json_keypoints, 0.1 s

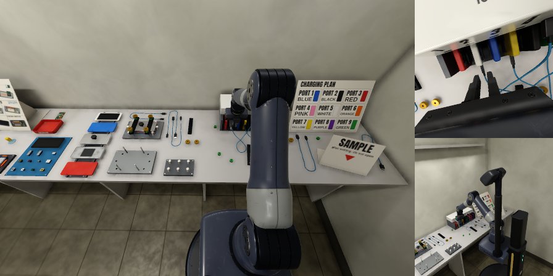R 639 5 867, 15 0 -99, -1 -100 0, 18. Base. Head 0 52. Camera 17 154 1541, 61 0 -79, 0 -100 0
{"arm": {"points": [621.1, 4.4, 986.2, 638.8, 23.5, 867.5, 638.5, -14.3, 867.4]}, "base": [0.0, 0.0, 0.000], "head": [0.000, 0.909]}

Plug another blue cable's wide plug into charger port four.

{"arm": {"points": [609.4, 4.7, 1013.1, 627.0, 23.9, 894.4, 626.6, -13.9, 894.3]}, "head": [-0.003, 0.906]}
